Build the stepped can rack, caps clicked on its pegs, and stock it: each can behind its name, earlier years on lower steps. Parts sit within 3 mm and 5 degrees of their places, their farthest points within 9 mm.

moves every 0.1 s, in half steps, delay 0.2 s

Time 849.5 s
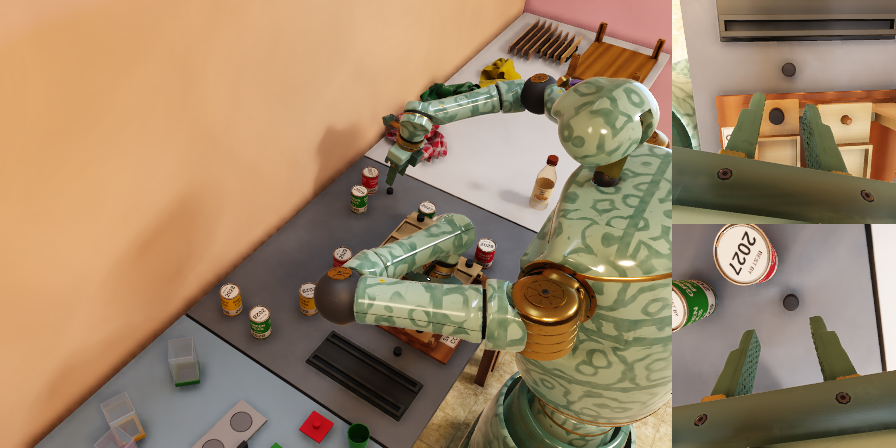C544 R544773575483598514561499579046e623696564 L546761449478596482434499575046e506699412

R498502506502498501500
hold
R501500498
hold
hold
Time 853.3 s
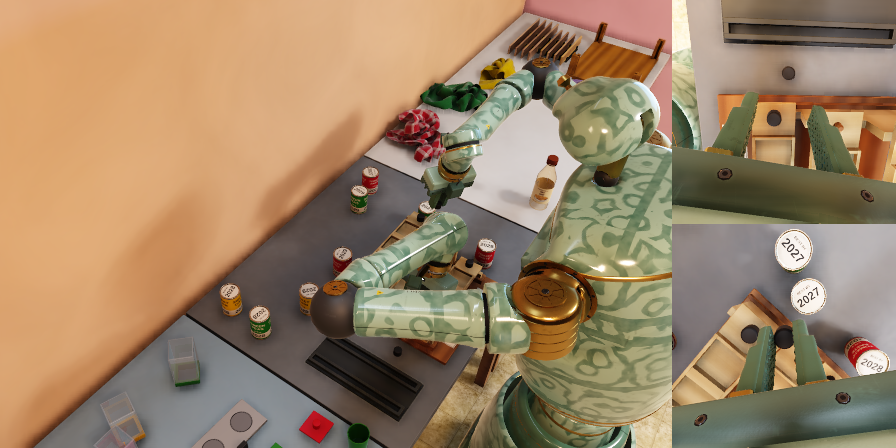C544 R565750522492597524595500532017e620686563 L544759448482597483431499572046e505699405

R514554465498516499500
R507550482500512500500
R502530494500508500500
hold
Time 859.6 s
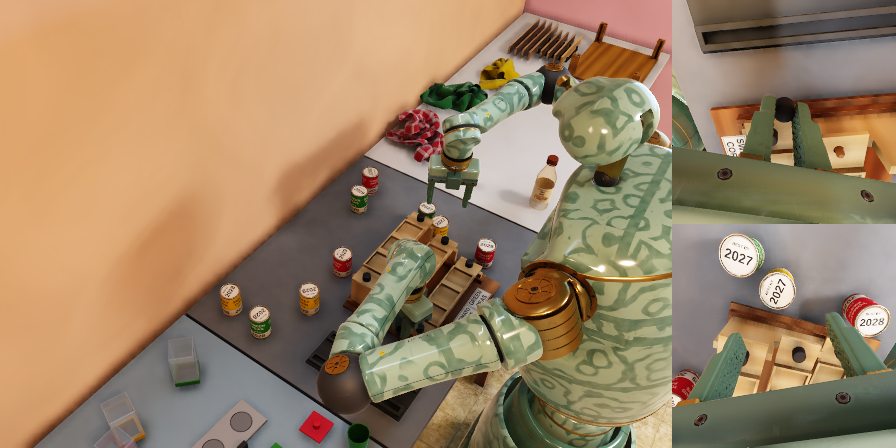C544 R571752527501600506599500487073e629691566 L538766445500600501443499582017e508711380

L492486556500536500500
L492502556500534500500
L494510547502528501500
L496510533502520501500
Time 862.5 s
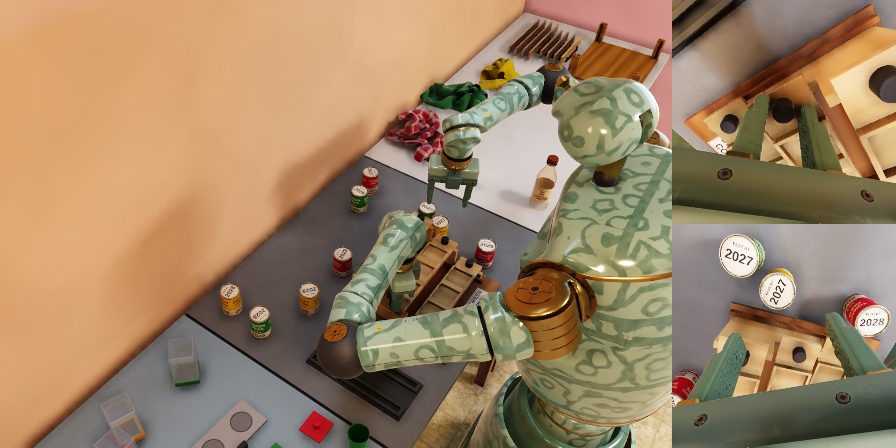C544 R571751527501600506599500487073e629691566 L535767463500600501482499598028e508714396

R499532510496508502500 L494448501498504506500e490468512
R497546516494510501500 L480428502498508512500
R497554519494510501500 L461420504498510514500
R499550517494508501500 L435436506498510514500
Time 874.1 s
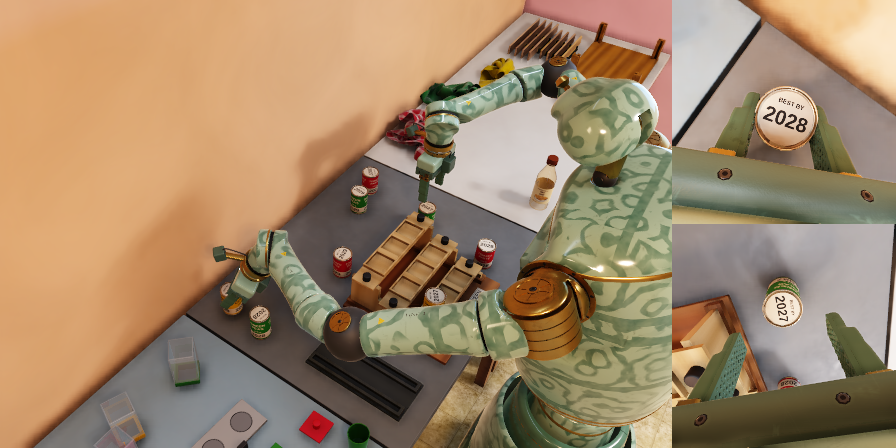C544 R564759546501600500558500581072e632687567 L443775472449585511521500598044e510717406

L591452500
L601454501500500497500
L602456499
L601456501
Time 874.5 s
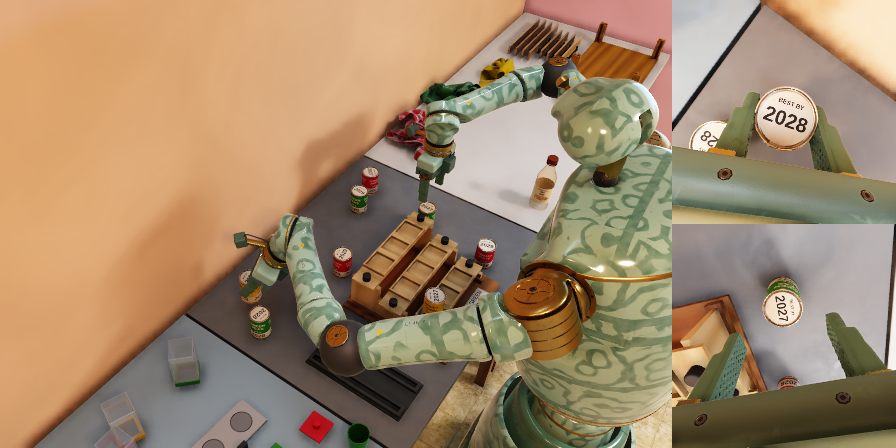C544 R564759546501600500558500581072e632687567 L457764472448585511521500598044e509716398

L601456501
L601454501
L604454500
L604454500
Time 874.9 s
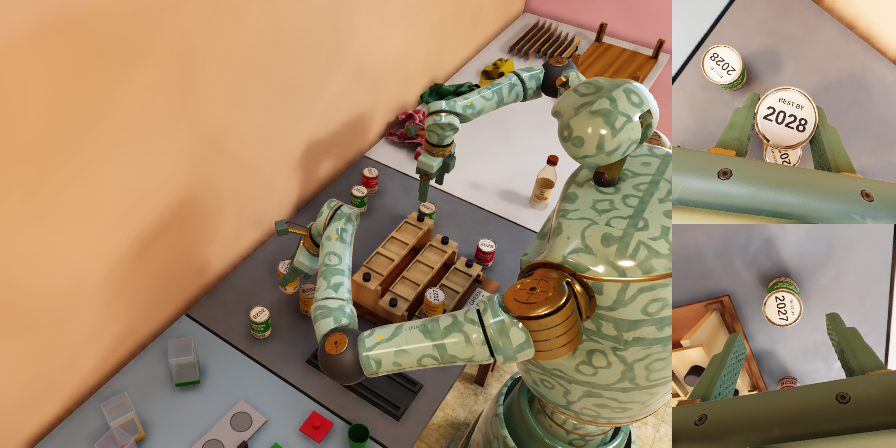C544 R564759546501600500558500581072e632687567 L479755472449585511521500598044e508716394

L602454502
L602454502
L604454503
L604456500
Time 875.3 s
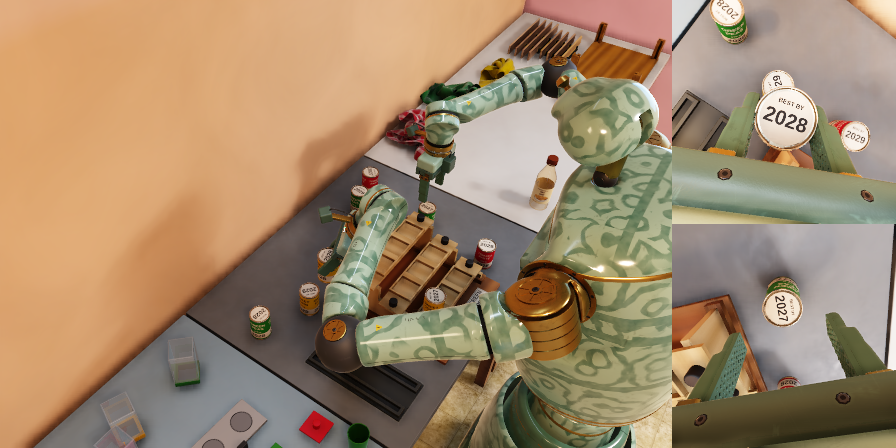C544 R564759546501600500558500581072e632687567 L500746473449585512521499598044e507711399

L604460500499500502500
L602476499
L597500500
L581530500
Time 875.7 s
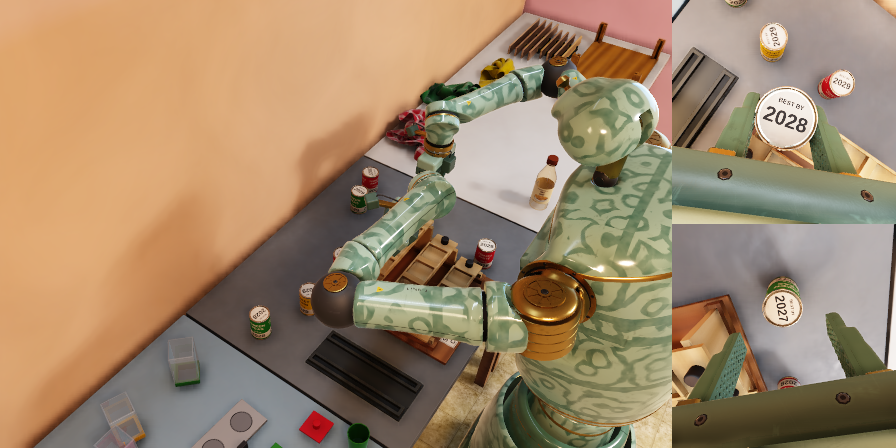C544 R564759546501600500558500581072e632687567 L522737473449585512521499598044e505695411

L561558502e522532549
L538572501e517552530
L520564501e510542513
L508544499e505524504
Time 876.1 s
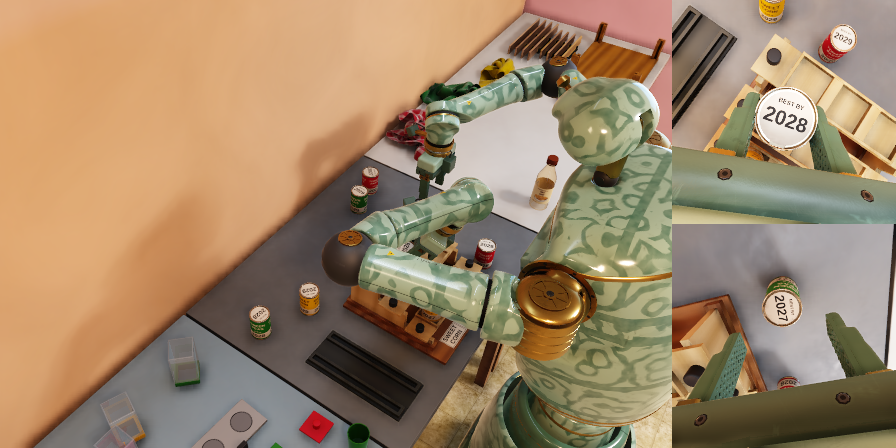C544 R564759546501600500558500581072e632687567 L539743474449585512521500598044e510691425

Le501510498
hold
L503496500
hold
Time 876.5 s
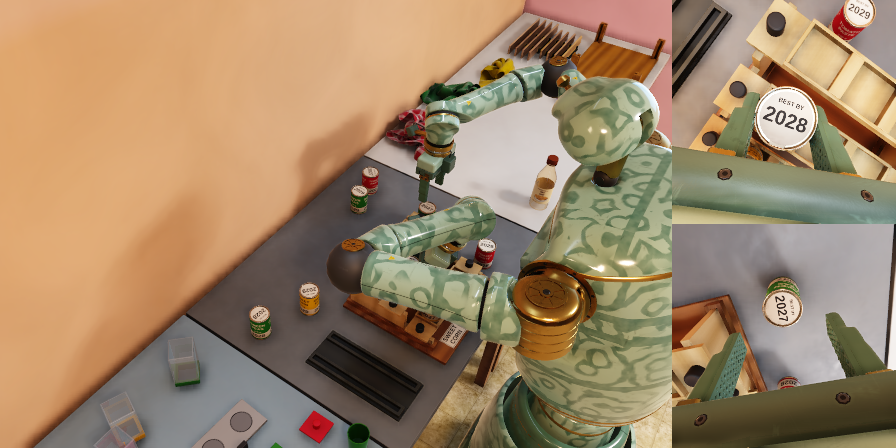C544 R564759546501600500558500581072e632687567 L542753474449585512521499598044e511697426

L500498500
L500502500
L500508500
L501512498
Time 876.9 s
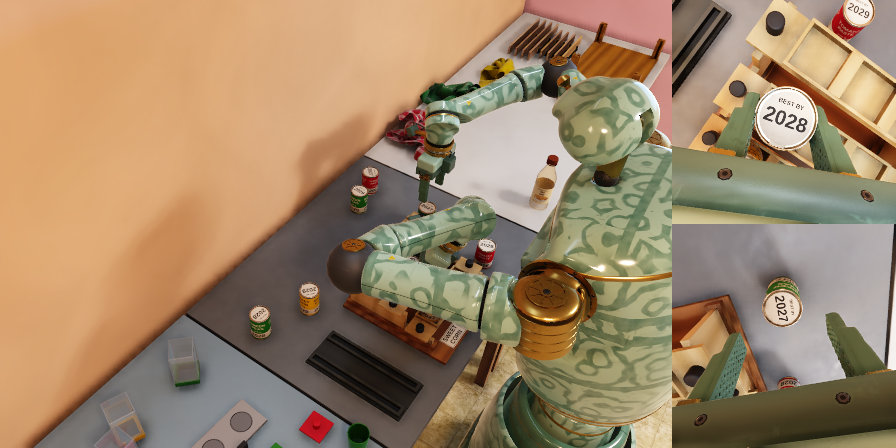C544 R564759546501600500558500581072e632687567 L542753474449585512521499598044e511697426

L501516498
L503516500
L501516498
L500510500
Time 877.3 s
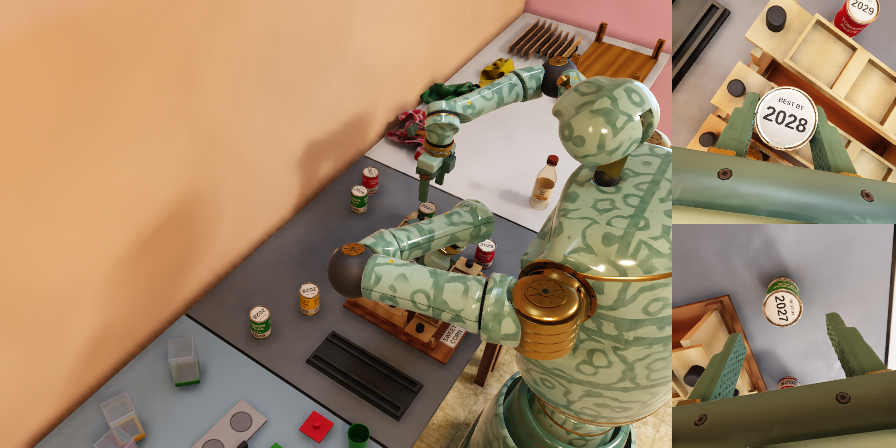C544 R564759546501600500558500581072e632687567 L542756474449585512521499598044e512700426

L500504500
hold
hold
L501502498500500500511
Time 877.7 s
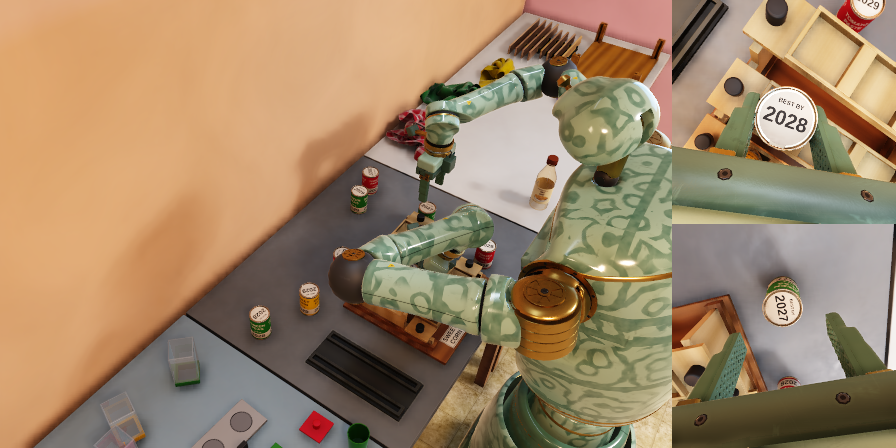C544 R564759546501600500558500581072e632687567 L541758474449585512521499598044e512702426

hold
L500500500
hold
R500508500 L501484498
R500526500 L501460498
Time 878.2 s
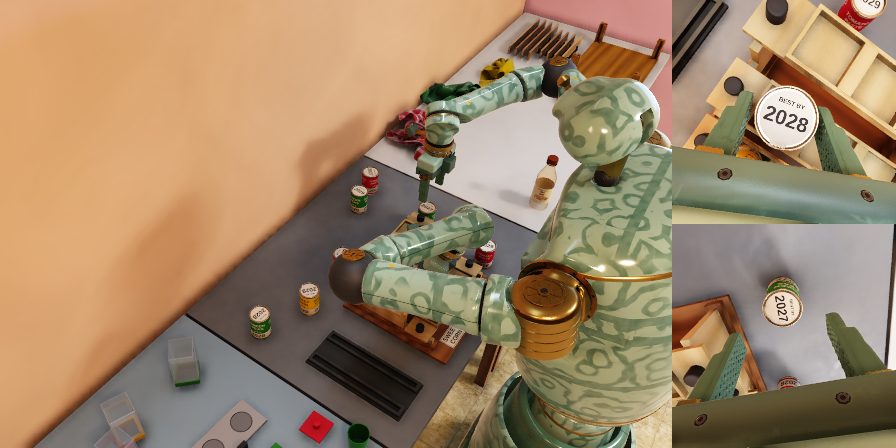C544 R564759546501600500558500581072e632687567 L542759474449585512521499598055e512703426

R498544499 L496438499500500497500
R496558499 L490424497498500490500
R497562500 L471434491497500487500e477466455
R500558500 L448460488496500486500e475504433
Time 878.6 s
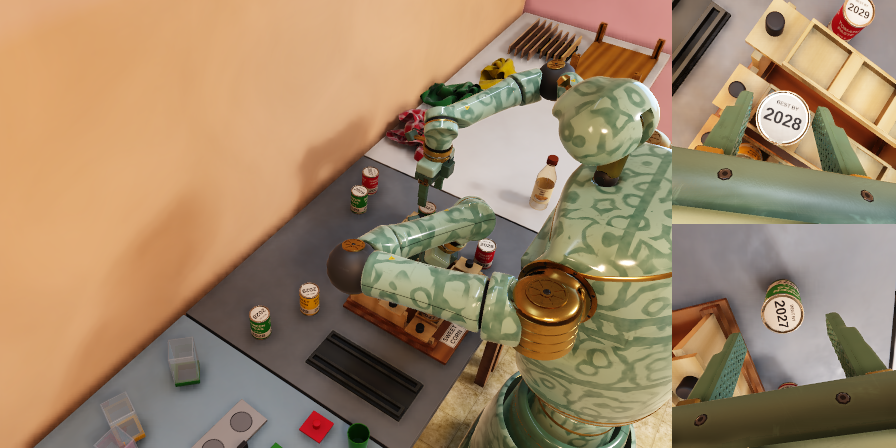C544 R564764546501600500558500581072e631690567 L541751474450585512522499598055e511695426

R498548499 L425490484496500486500e475538414
R498534499 L409514481496500483500
R501520498500500500462 L403528479497500482518
L399530478497500482500
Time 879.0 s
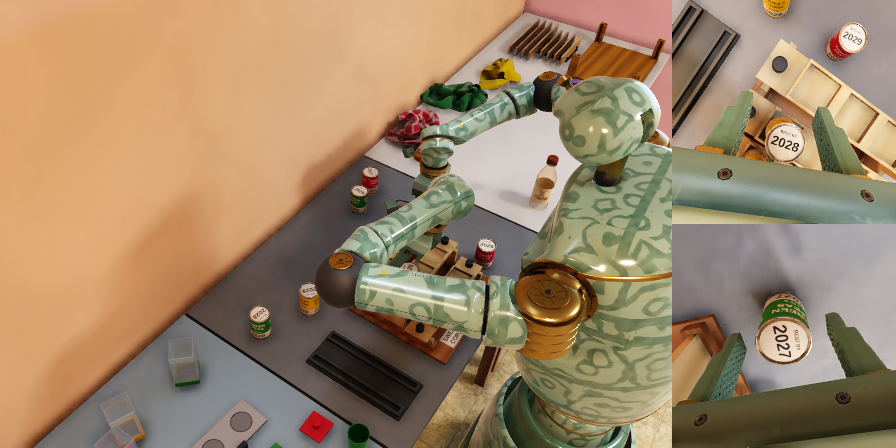C544 R564777546501600500558500581072e629697565 L531742472459591510522499598055e506694413

L398530475497500485500
R500498500 L398530475497500485500
L401530478496500483500
L400528479496500483500
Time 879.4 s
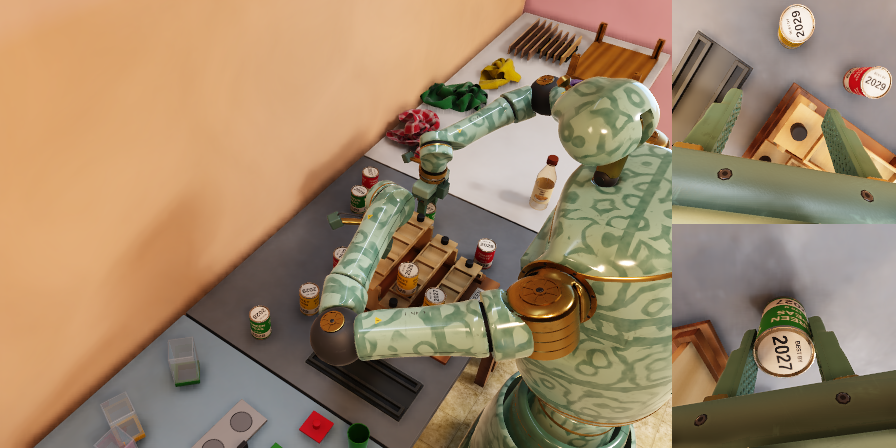C544 R564779546501600500558500581043e628698565 L509748467471596507522499598073e505706395

L414526481496500486500
L433520483498500490500
R501488498 L456512490499500494500
R501468498
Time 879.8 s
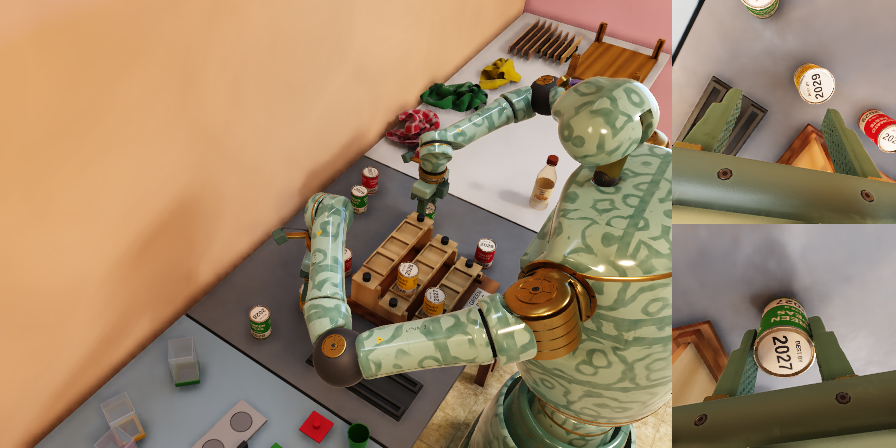C544 R564779546501600500558500581043e628698565 L488754462484599504521500598073e507710389

R508444494 L497500500
R520426483
R534428466
R550446446501498498500
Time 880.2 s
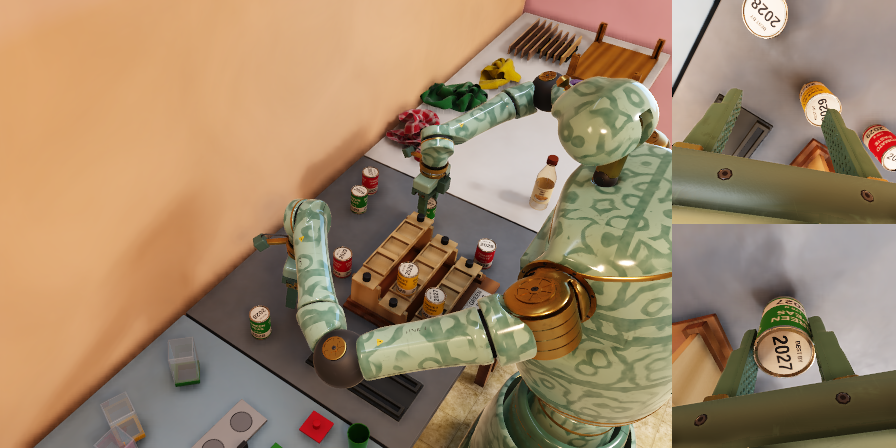C544 R564773545501600500558500581043e630695566 L482756461487599503522500598073e507711390

R560462431e523478506
R561468418500500500500e513484503
R551470410e496490499
R538472401
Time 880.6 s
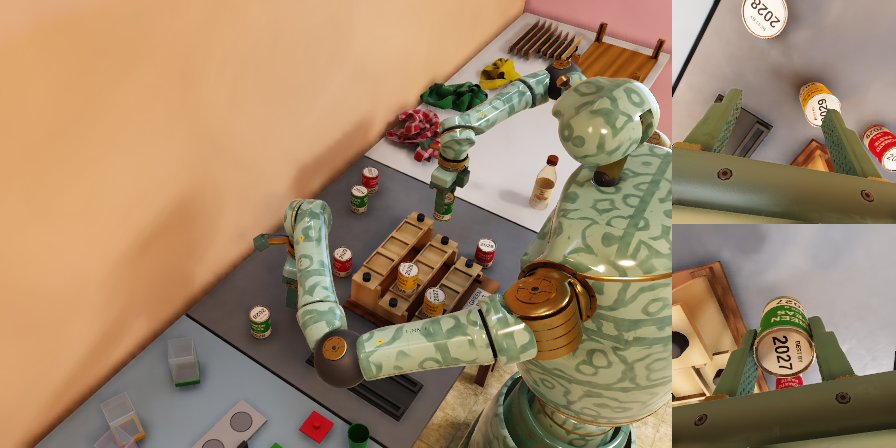C544 R573761535501600500558499582043e635689568 L482756461486599503521500598073e507711390

R523470397
R506470396
R492476397
R481484404
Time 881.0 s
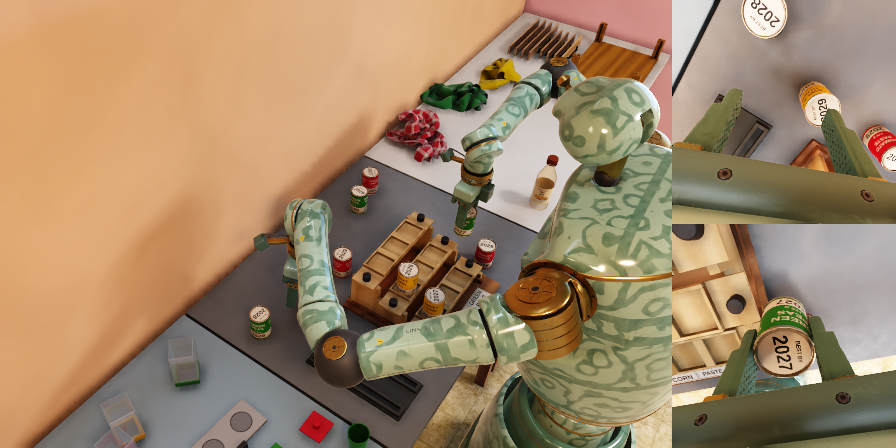C544 R581755514500600500558499581043e630687567 L482756461486599503521500598073e507711390

R478504420
R482532441
R488550461
R494554479
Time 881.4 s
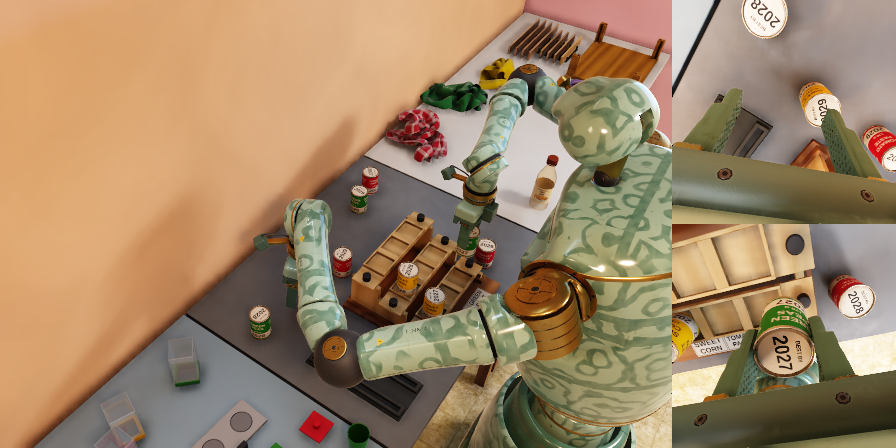C544 R578752494501600500558499581043e611689558 L482756461486599503521500598073e507711390

R499540492
R500518497
hold
hold
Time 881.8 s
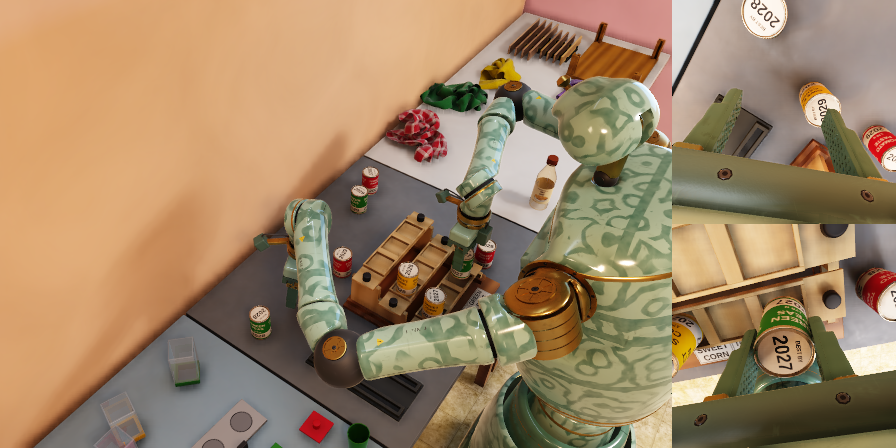C544 R576763489501600500558500581043e606696554 L482756461486599503522500598073e507711390

R502504501
R502510501
R500516500498500499500
R501518498
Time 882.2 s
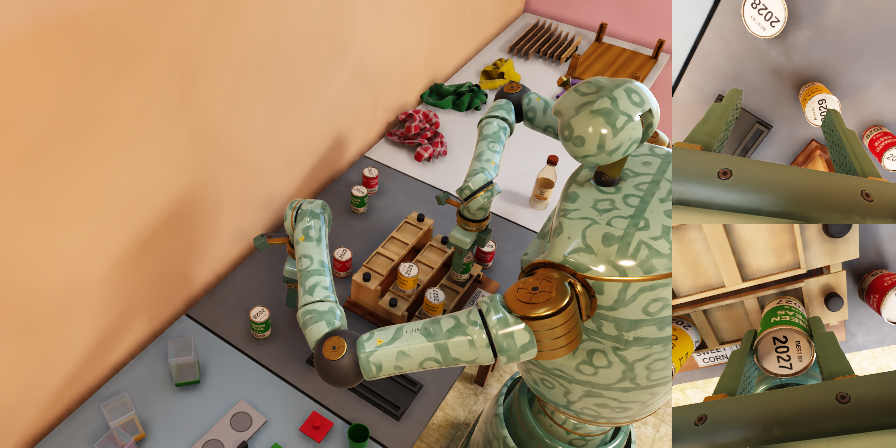C544 R576764489501600500558500581043e606697554 L482756461486599503521500598073e507711390

R501518498
R500514500
hold
R501502498
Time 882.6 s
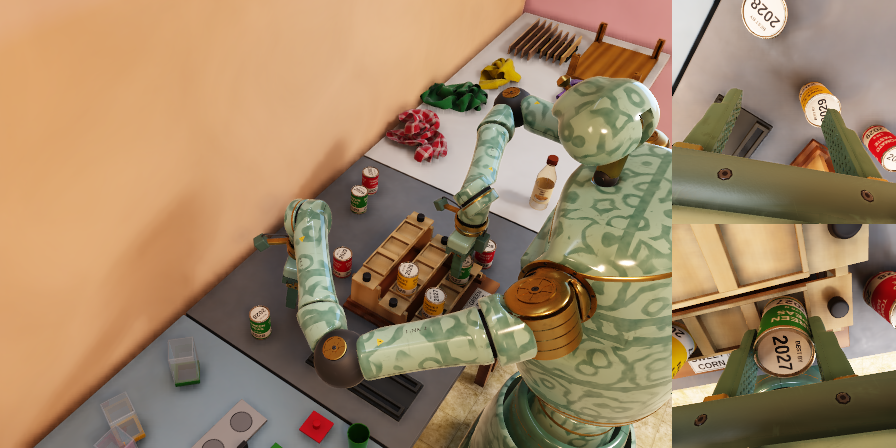C544 R576768489501600499558500581043e606700554 L482756461486599503521500598073e507711390

hold
hold
R501504498500500500511
hold
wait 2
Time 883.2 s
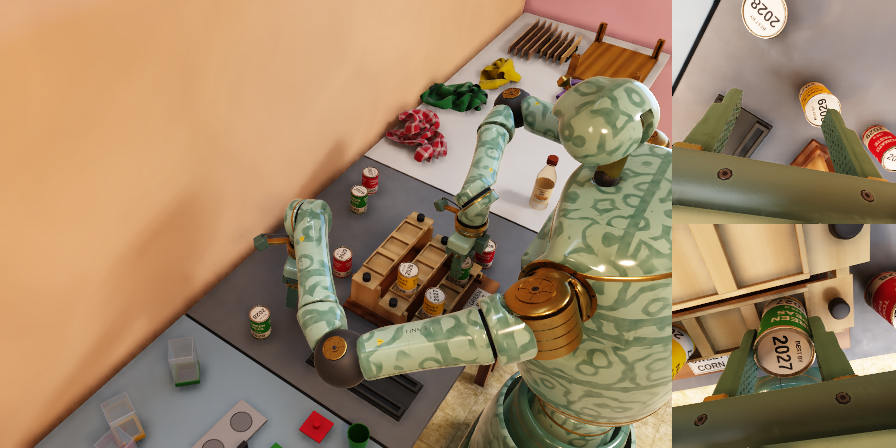C544 R576769489501600499558500581043e606700554 L482756461486599503521500598073e507711390

R502486501 L490502497500500497500
R502462501 L470512493498500493500
R499440504502500501500 L445524488498500490500
R495424512503500503500 L426532485497500487500
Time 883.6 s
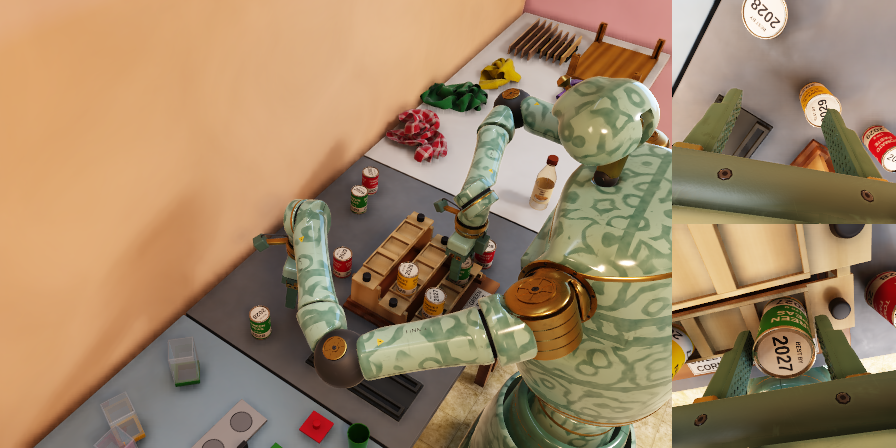C544 R576768489501600499558500581054e606700554 L482756461487599503521500598073e507711390

R488428527505500504500 L425532484496500486500
R476446548503500505500 L439526486497500487500
R464468569503500505500 L459516490
R457488583503500505500 L481506495500500500500
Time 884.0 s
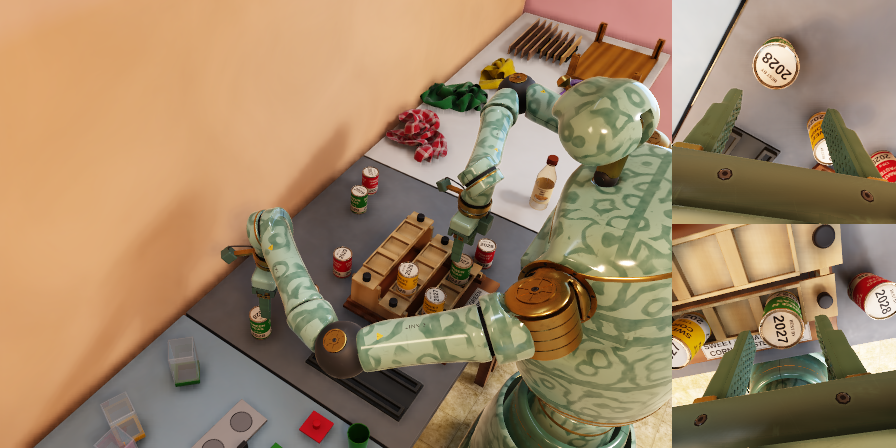C544 R575754492499600501558500581054e607690556 L468763458497600501521500598073e507712396

R453500591505500507518
R450504594505500507500
R452504592505500507500 L500498500500500500500
R452504592505500507500
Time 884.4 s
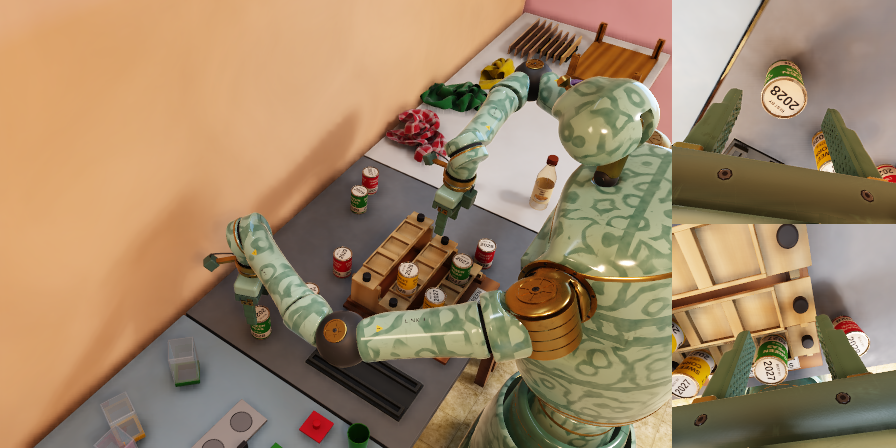C544 R566750509495600504558500581069e616686561 L462765456500600500521500598073e507712400

R450504594506500508500
R450504594506500508500
R450504591505500507500
R450506594505500507500
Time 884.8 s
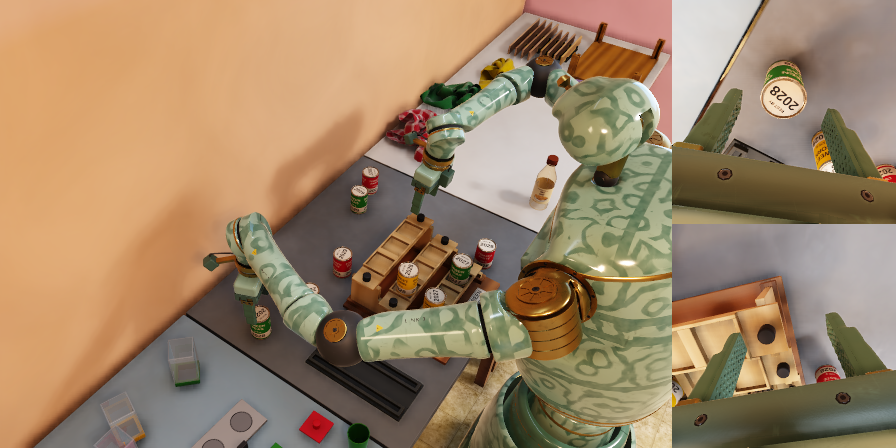C544 R555752530490599507558500581072e622685564 L462765456500600500522500598073e507711400

R454508587506500508500
R459512578508500506500
R470522558506500505500
R482536534
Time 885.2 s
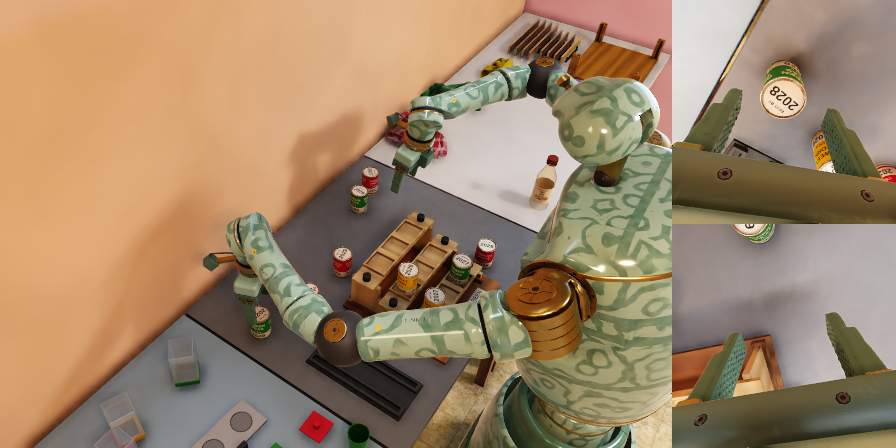C544 R545753550486598510558500582072e622686564 L462765456500600500522500598073e507711400

R492534516502500504500
hold
R500502500
hold
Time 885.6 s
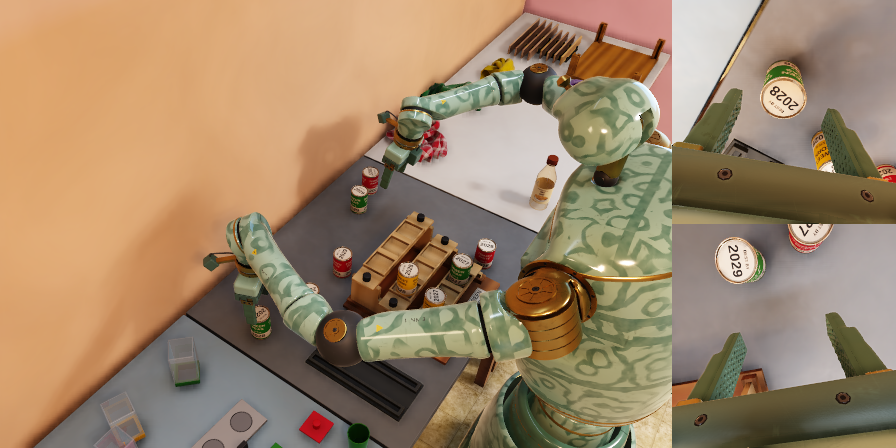C544 R541759559483598513558499582072e620690563 L462765456500600500521500598073e507711400

hold
hold
L503516500
L504534498
L504546498
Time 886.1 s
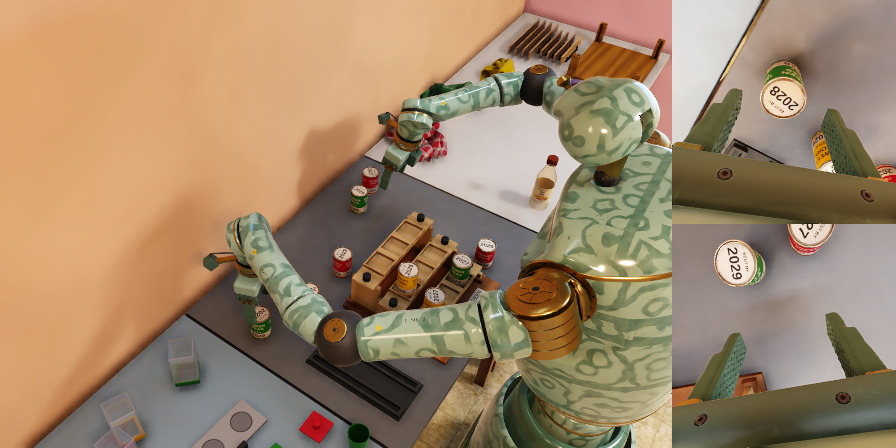C544 R540760559483598513558500582072e620690563 L462765456500600500521500598073e507711400

L501548498
L500538500
L500526500
L501512498
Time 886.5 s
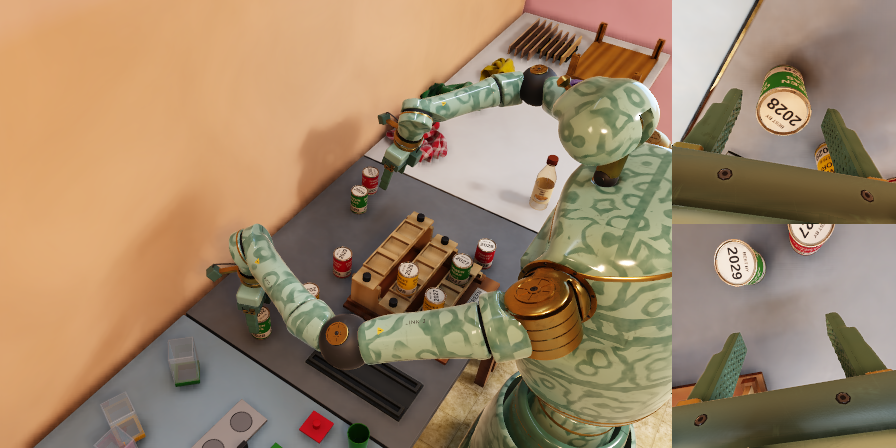C544 R540760559483598513558500582072e620690563 L463774456500600500522500598073e509715401

L501504498
hold
L502498501500500500462
hold
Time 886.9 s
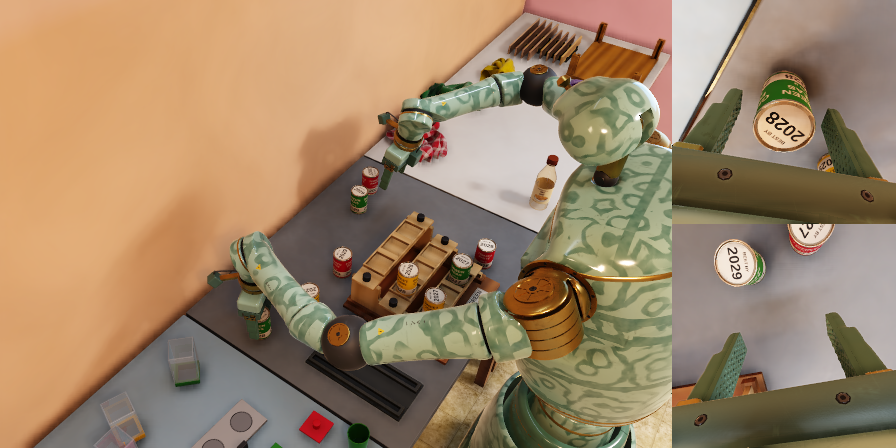C544 R540760559483598513558500582072e620690563 L463778456500600500521500598073e510717402

hold
hold
L501494498500500500490
L501476498500500500490
